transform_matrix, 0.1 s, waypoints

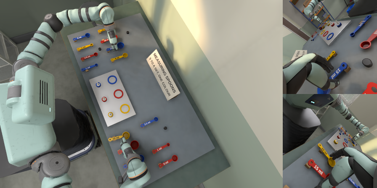R 451 -292 64, 0 0 -100, 0 100 0, 81, tips 13 -10 103, 18 89 104, 4 89 105. L 617 296 38, 0 0 -100, 0 100 0, 28, tips 12 -19 104, 18 -59 105, 3 -60 105. Base. Camera 477 -267 898, 19 24 -95, 90 -42 8
right matrix: -1.000 0.002 -0.002 0.451 0.002 1.000 -0.001 -0.292 0.002 -0.001 -1.000 0.064; gripper: 0.081; thumb: 0.013 -0.010 0.103; index: 0.018 0.089 0.104; middle: 0.004 0.089 0.105
left matrix: -1.000 0.003 0.001 0.617 0.003 1.000 0.002 0.296 -0.001 0.002 -1.000 0.038; gripper: 0.028; thumb: 0.012 -0.019 0.104; index: 0.018 -0.059 0.105; middle: 0.003 -0.060 0.105
base: 0.000 0.000 0.000

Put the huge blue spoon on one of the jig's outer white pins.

right matrix: -1.000 0.002 -0.002 0.451 0.002 1.000 0.000 -0.292 0.002 0.000 -1.000 0.064
left matrix: -1.000 0.003 0.002 0.617 0.003 1.000 0.002 0.296 -0.002 0.002 -1.000 0.036; gripper: 0.025; index: 0.018 -0.057 0.105; middle: 0.003 -0.058 0.105
